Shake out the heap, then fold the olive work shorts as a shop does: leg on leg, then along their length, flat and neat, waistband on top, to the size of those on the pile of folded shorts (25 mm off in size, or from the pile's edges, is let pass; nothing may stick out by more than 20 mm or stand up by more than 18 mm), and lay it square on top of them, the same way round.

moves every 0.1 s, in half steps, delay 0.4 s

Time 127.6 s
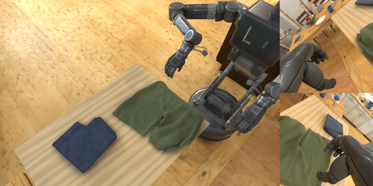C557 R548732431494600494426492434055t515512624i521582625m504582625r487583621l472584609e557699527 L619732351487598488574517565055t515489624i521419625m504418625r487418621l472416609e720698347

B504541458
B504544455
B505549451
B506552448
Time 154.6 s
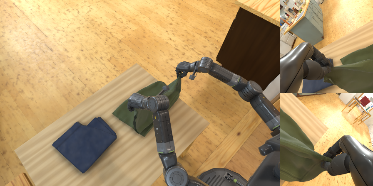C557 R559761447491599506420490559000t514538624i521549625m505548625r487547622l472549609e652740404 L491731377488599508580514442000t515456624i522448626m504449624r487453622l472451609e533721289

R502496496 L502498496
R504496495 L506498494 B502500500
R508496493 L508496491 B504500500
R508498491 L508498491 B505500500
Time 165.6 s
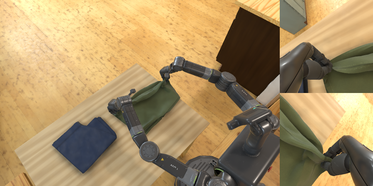C557 R540792461515598486426521564000t514538624i521549625m505548625r487547622l472549609e626751428 L459792402510599493581488442000t515455624i522448626m504448624r487453622l472451609e508745319

hold
hold
hold
hold
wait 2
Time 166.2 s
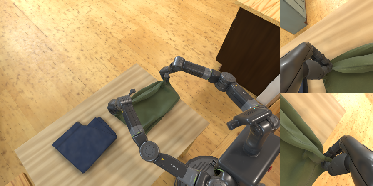C557 R540792461516598486426521564000t514538624i521549625m505548625r487547622l472549609e625751428 L459792402509599493581488442000t514454623i522448626m503447625r487453622l472451609e508745319

hold
R499496498t507542476m501487493 L503498501t507462475
R496496498t504529486i498487493m500497496r499508501l498506501 L503498505t505475485i497516492m501504497r500493501l499494501
R495496499t502501498i500509500m499516501r499521502l498519502 L503496505t502503498i499495499m501489500r499484501l498485501
R495498503t501480501i500526501m500530502r498530501l500526500 L502494503t501525502i499481500m501480501r500476500l499477501
R495496503t500475501i497526500m500524500r500519499 L499492503t500528502i496478500m500481501r500483500l501479499
R495492503i498521499m501515499r502508498 L498490504t501526501i497481499m500487500r501491499
R494488506t500492500i499508499r502504499l501506499 L498488504t500510500i498492499m500495500r501493499l502494499
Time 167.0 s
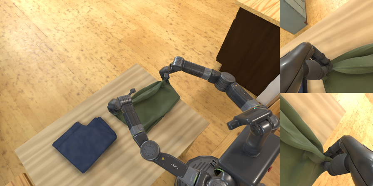C557 R540792461516598486426521564000t515539624i524551625m504553625r487555623l470556611e624750427 L459792403509599493581488442000t515454623i526447626m504444624r487447622l471445610e509745321

R494486506i500501500m500501500 L498484504t500502500m500499500
R494480506t500501500r500503500 L498480504i500501500r500496500
R497476506 L497476502
R499468507 L498468501t500499500
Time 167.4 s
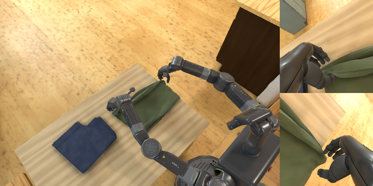C557 R538791462516598486426521564047t515516625i521578625m504577625r488574622l472577610e622749426 L458790404510599493581488442042t515482624i521425625m504425625r487429622l472424609e511744323

R503462505 L502462499
R503454501 L503454494
R508452498 L506446487
R511440496 L510434481501500502500
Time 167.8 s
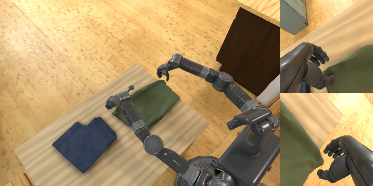C557 R537787464516598486426521564045t515517625i521577625m504577625r488577622l472579609e620746425 L457786406510599493581488442041t515481624i521426625m504425625r487425622l473423610e514741327

R517434493501500502500 L516428475502502503500
R521430488506502506500 L523426471503504505500
R528436484510504510500e545486523 L530434467507506508500e462484437
R535440480511504512500e556490526 L537436463508508509500
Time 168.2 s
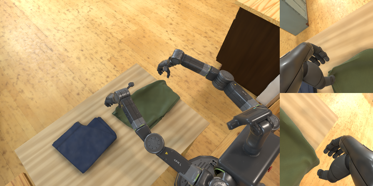C557 R538777465516598486426521564045t515517625i521577625m504577625r488577622l472579609e619742425 L458776404509599493581489442040t515481624i521426625m504425625r487425622l473423610e512736325

R539442475510504513500 L542440457508508509500
R543444471510502513500 L547442453509508508500
R546446467512502514500 L551448448508508507500
R552450461512504514500 L558452440507508508500
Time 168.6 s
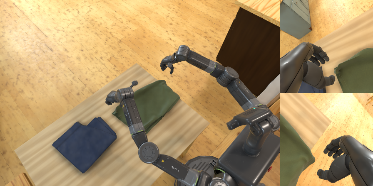C557 R543764462510599492426513566045t515517625i521577625m504577625r488577622l472579609e628738430 L463762398503600497579496439040t515481624i521426625m504425625r487425622l473423610e504733311

R557454458511504512500 L565456436507508508500
R564458454511504512500 L571460430508508509500e487496425
R563462453510502513500 L573468431507508508500e491494427
R554470458508502509500 L562476439506506506500
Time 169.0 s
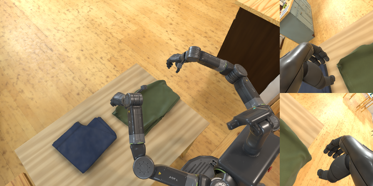C557 R551753456499600500427499568045t515517625i521577625m504577625r488577622l472579609e641738434 L472752388496600503575505434040t515481624i521426625m504425625r487425622l473423610e499732296

R539482468506502506500e536496503 L546488455505504504500
R521490484 L524494477
hold
hold
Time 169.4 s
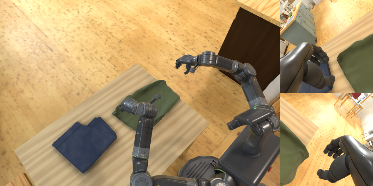C557 R563746447491599508429488570045t515517625i521577625m504577625r488577622l472579609e654739435 L486745375490599509571514431040t515481624i521426625m504425625r487425622l473423610e497731281

hold
hold
B499498503
B496492512
